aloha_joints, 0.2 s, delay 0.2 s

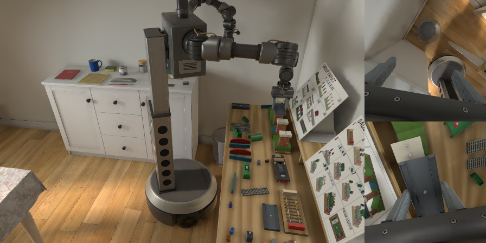R joints 91 32 -113 91 -67 0 81, 542 -270 953, 0 0 -100, -93 38 0, 58. L joints -55 131 32 106 -55 13 140, 482 440 1059, 0 0 -100, 0 -100 0, 110. Torso joints 853. Base. Camera -239 -1440 1716, 15 83 -54, 98 -20 -3
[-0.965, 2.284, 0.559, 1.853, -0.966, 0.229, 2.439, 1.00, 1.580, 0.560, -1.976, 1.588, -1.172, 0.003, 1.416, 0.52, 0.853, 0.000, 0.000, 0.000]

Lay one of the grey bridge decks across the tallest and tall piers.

[-0.965, 2.283, 0.559, 1.852, -0.965, 0.229, 2.437, 1.00, 1.556, 0.572, -1.989, 1.521, -1.147, 0.009, 1.342, 0.43, 0.853, 0.000, 0.000, 0.000]
